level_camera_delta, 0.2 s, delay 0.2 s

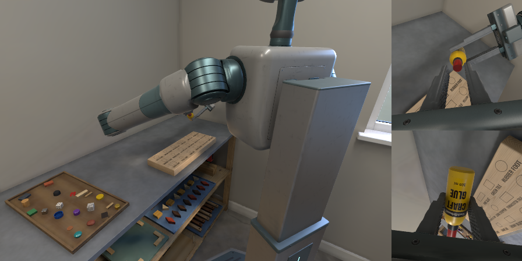R -24 445 1260, -72 60 -34, 69 58 -43, 41. L -36 386 1167, 8 53 84, 90 -41 17, 30. Base. Camera 614, 1 40 92, 100 -2 0

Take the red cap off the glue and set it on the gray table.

R500500501500500500491 L505520531
